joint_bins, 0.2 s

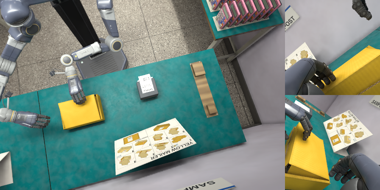R joints 73 62 -54 70 97 -88 -64, 497 -409 946, 15 18 -97, 59 77 24, 46, tips 16 16 125, 21 77 125, 4 77 125, -12 78 122, -27 80 110. L joints -25 40 -58 81 -30 -80 71, 466 -201 882, 50 -10 -86, -84 18 -50, 46, tips 15 -18 124, 21 -79 125, 4 -80 126, -12 -78 122, -28 -80 109. Torso joints 539. Base. Camera 813 63 1937, -17 9 -98, 46 89 0

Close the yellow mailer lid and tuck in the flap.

119 141 115 125 119 125 129 122 128 128 128 128 128 128 128 128 128 128 128 128 128 128 128 126 131 136 126 148 124 120 119 128 128 128 128 129 128 128 129 128 128 128 128 128 128 128 129 128 128 128
